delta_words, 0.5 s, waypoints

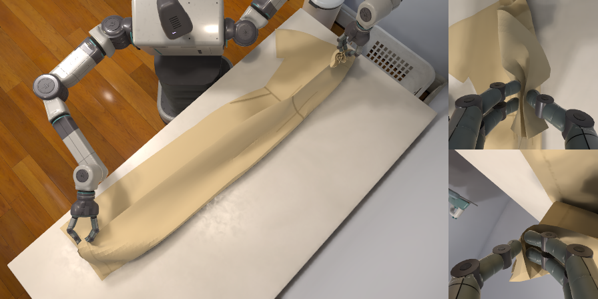R -505 1230 59, -9 32 -94, 85 51 10, 3, tips 0 -10 144, 12 9 144, -12 10 145. L 462 1102 752, -3 100 4, 61 5 -79, 4, tips 0 12 145, 12 -11 147, -12 -9 146. Camera 1351, 0 95 31, 100 0 0

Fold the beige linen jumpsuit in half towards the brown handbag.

R left 5 down 1 away 4 tipaway 0 close 2t500516492i500490496m500489495 L right 1 away 1 tipaway 0 close 4t500481490i500515493m500513494
